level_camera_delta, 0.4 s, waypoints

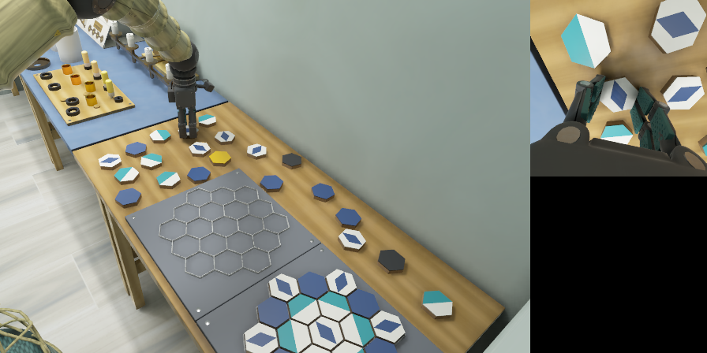R -201 663 1019, -1 100 0, 15 0 -99, 55. Base. Camera 1488, 4 64 77, 100 -6 0

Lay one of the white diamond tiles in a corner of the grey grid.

R502485498500500500498
